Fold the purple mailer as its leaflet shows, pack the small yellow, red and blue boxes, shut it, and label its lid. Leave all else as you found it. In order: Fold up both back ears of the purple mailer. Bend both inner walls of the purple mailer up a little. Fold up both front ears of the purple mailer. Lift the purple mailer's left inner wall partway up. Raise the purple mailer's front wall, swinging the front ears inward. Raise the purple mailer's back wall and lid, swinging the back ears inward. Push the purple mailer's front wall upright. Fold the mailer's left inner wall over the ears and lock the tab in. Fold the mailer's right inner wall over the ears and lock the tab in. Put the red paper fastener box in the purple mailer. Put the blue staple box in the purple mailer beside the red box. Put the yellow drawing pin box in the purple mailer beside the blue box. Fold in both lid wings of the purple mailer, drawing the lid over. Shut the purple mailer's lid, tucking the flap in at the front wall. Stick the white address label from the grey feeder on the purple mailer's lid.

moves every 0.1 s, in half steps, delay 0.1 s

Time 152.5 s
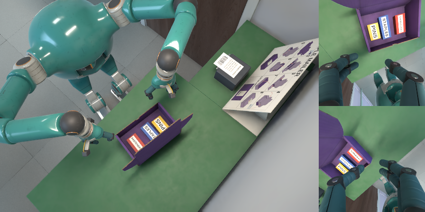C571 R439743303514599501401514505034t500474646i512525646m488525647e358701305 L494744348485598489409482462061t500539645i512461646m488461646e520706424

R513482484511526494500 L518484491505448509500t500495500i500504500m500504500e493484503
R513482484511526494500 L518482491506450511500t500499500i500501500m500501500
R511484484509526493500 L518484491506450511500t500495500i500504500m500504500
R513484484509526493500 L518484491506450511500t500499500i500501500m500501500
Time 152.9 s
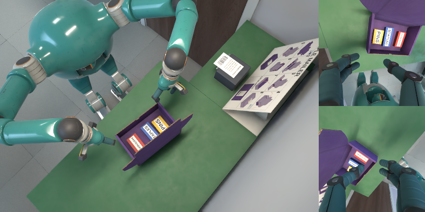C571 R442738299519598506406517529034t500474646i512525646m488525647e359700305 L498740346481597487436478427054t500535645i512464647m488464646e519704425

R513482486509528493500 L516484491504450511500t500496500i500503500m500503500
R513482486509528493500 L516484491504450511500t500499500i500503500m500503500
R513482486509526493500 L517484493504450511500t500497500i500502500m500502500
R513482484509526493500 L518484491504448511500t500494499i500504499m500504499
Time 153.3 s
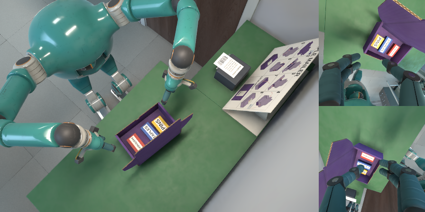C571 R445735297525597508413518546034t500474646i512525646m488525647e360700305 L501736344479596483465477409049t500532645i512466647m488467647e518703425

R513482484509526493500 L518484491504450511500t500499500i500501500m500501500
R513482486507526493500 L517482493504450511500t500497500i500503500m500503500e493486505
R513482484508526491500 L517482493502448511500t500499501e494484509
R518482479506526491500 L516484491500450510500t500498500i500501500m500501500
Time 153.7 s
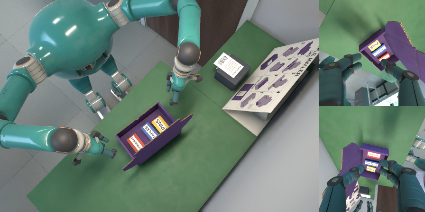C571 R448731293532594508427519566034t500474646i512525646m488525647e361700306 L506732341479595477510479403043t500529645i512469646m488469646e517700426

R523484472506524491500 L518484491500450510500t500495499i500503500m500503500
R529488462503516494500 L523484486496448510500t500499500i500501500m500500501
R534492457501508496500 L528484478495450507500t500496499i500503500m500503500
R536494456 L542486455495464505500t500501500i500503500m500503500
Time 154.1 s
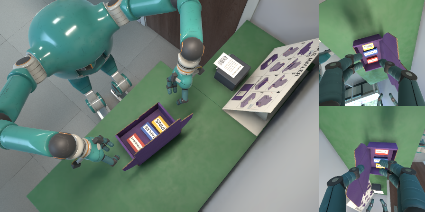C571 R454727286538592506439520576034t500474646i512525646m488525647e367700306 L510729338482593468547480414038t500526645i512471646m488471647e517699428

R534496457 L552488434497478504500t500498500i500501500m500502500
R527498464 L547494439t500496499i500504499m500504499
R518498477 L532496459t500500501i500501500m500501500
R508498489 L516498480t500502500i500502500m500501500
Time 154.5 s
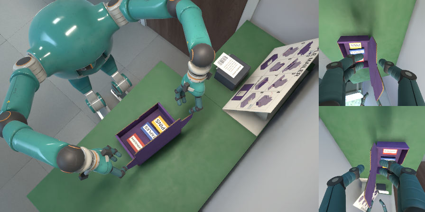C571 R460727277539592507439520577034t500474646i512525646m488525647e377701307 L520726326485592465560480422032t500523645i512474646m488474646e512700414

R503498496 L505498493t500503501
hold
hold
hold
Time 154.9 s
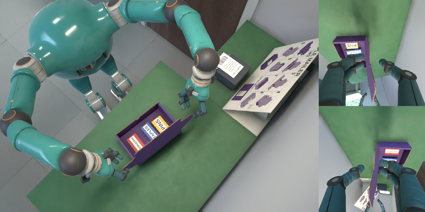C571 R461726277539592506439521577034t500474646i512525646m488525647e378701307 L521726325485592464559480422034t500526646i512475646m488474646e511700413

hold
R505522505t500502500m500499500 L492520497498498500500t500498500m500501500
R510546510t500505499i500497500m500496499e485508491 L487544494t500495499i500503500m500503500
R512556510t500505500i500496500m500495500 L487554492t500495500i500504500m500505500e515512517
R511550508t500505500i500496500m500495500 L489552492t500495500
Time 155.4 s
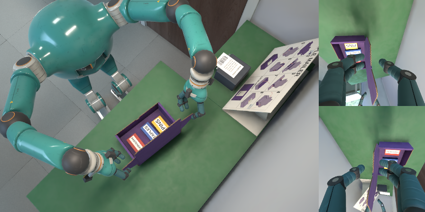C571 R463733278539592506439521577030t500476645i512524646m488523646e376702306 L519732324486592463560479423030t500523645i512476646m488476646e514702415

R507544505t500504500i500496500m500496500 L491542492t500496500i500504500m500505500
R505534505t500505500i500496500m500495500 L495534495t500495500i500504500m500505500
R504518503t500505500i500496500m500495500 L498518498t500495500i500504500m500505500
Rt500505500i500496500m500495500 Lt500496500i500504500m500505500
